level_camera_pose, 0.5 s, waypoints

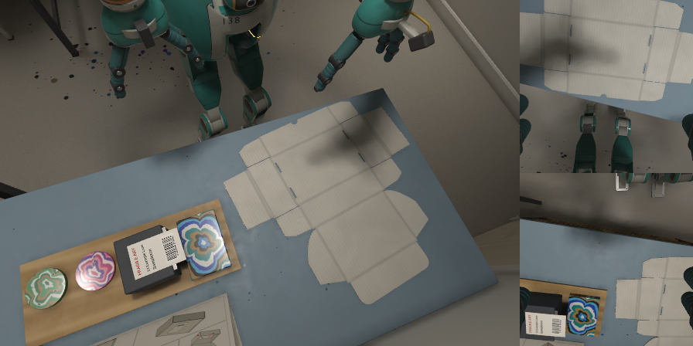R -163 416 339, 0 100 0, 85 0 53, 126, tips 0 -75 146, 12 74 147, -12 74 147. L 186 395 349, 0 100 0, -85 0 -53, 126, tips 0 75 145, 12 -74 147, -12 -74 147. Base. Camera 742, 4 94 34, 100 -4 0
R459604335500600500585500553126t500500500i500500500m500500500 L547599337500600500415500447126t500500500i500500500m500500500 B500500500

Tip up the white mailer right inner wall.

L546599337 B548557468
